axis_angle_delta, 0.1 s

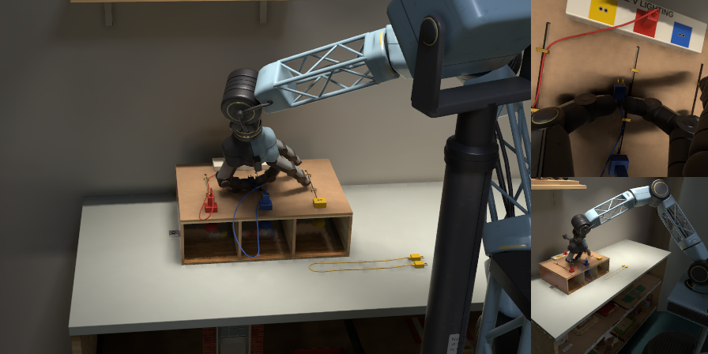R 769 279 119, 39 -16 -91, 5 -98 20, 7, tips 0 -16 158, 30 110 168, 0 14 160, -30 109 168. Base. Camera -853 616 985, 87 -19 -45, -21 -98 2

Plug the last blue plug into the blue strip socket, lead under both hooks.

position: 0.8 1.0 0.1; rotation: -0.02 0.01 -1.00 0.5; gripper: 0.0; thumb: 0.0 0.2 -0.1; index: 0.0 -0.1 0.0; middle: 0.0 -0.4 -0.1; ring: 0.0 0.0 0.0
base: 0.0 0.0 0.0
